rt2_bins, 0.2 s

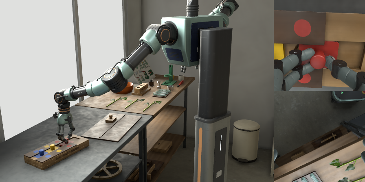R 366 -365 294, 0 0 -100, 0 100 0, 126, tips 0 -75 146, 12 74 147, -12 74 147. L 359 641 66, -1 1 -100, 24 -97 -2, 13, tips 0 15 145, 12 -15 146, -12 -14 146. Base. Camera -1079 1358 770, 73 -62 -27, -65 -76 -2

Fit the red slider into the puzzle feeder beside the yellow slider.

0 128 128 128 128 128 128 0 128 128 128 128 128 128 128 128 128 125 140 128 128 128 128 254 128 128 128 128 128 128 128 128 128 128 128 128
